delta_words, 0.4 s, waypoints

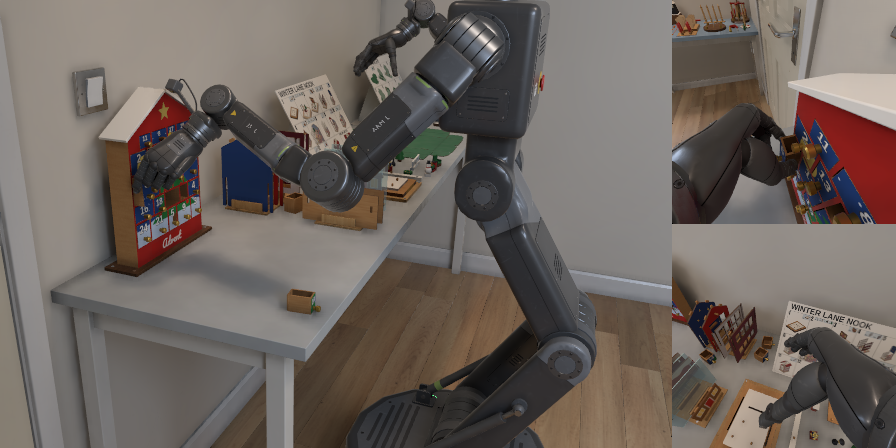R 124 250 1928, -17 86 -47, -94 0 35, 96, tips 15 -12 123, 21 106 124, 4 106 125, -13 107 122, -28 104 102. L -375 399 1248, -55 81 22, 34 -2 94, 14, tips 15 -27 124, 15 -66 125, 7 -45 63, -10 -43 56, -22 -42 51. Base. Camera 587, 1 35 94, 100 -3 0

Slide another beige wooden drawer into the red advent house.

R left 1 L left 3 down 1 away 2 tipleft 1 open 5t500504500i500497500m500500500r500501500l500500500 B500500500
